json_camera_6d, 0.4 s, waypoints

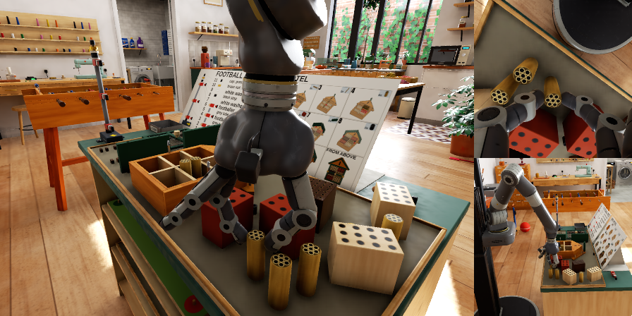R 27 103 348, -4 93 37, -95 -16 27, 22, tips 0 -24 176, 30 119 162, 0 21 178, -30 119 162. Camera 309, 0 -93 -36
{"arm": {"position": [0.027, 0.103, 0.348], "rotation": [-0.311, 0.343, -0.886, -0.949, -0.156, 0.273], "gripper": 0.022, "thumb": [0.000, -0.024, 0.176], "index": [0.030, 0.119, 0.162], "middle": [0.000, 0.021, 0.178], "ring": [-0.030, 0.119, 0.162]}}

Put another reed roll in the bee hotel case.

{"arm": {"position": [0.027, 0.089, 0.343], "rotation": [-0.311, 0.343, -0.886, -0.949, -0.156, 0.273], "gripper": 0.007, "thumb": [0.000, -0.019, 0.175], "index": [0.030, 0.111, 0.169], "middle": [0.000, 0.013, 0.175], "ring": [-0.030, 0.111, 0.169]}}
